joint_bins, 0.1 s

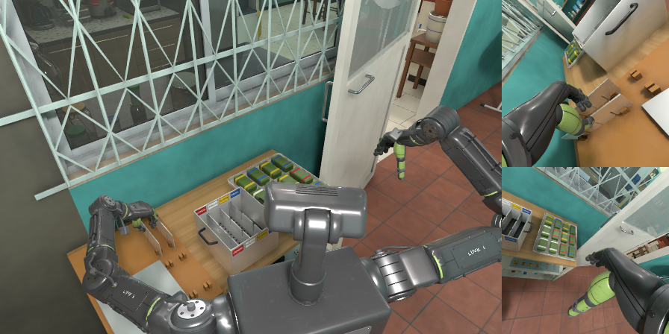R joints 23 104 20 112 104 -90 26, 345 -401 450, 0 0 -100, 100 0 0, 96, tips 15 -12 123, 21 106 124, 4 106 125, -13 107 122, -28 104 102. L joints 68 41 -59 44 106 -68 -80, 628 330 108, 17 -2 -98, -37 92 -9, 18, tips 15 -30 124, 23 -63 125, 6 -63 125, -10 -40 66, -21 -39 60. Torso joints 337. Base. Camera -328 207 1089, 75 -21 -62, -28 -96 -1

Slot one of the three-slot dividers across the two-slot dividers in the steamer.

128 128 128 128 128 128 128 255 128 128 128 128 128 128 128 128 128 128 128 128 128 128 128 128 127 128 126 128 128 127 48 128 128 128 128 128 128 128 128 128 128 128 128 128 128 128 128 128 128 128
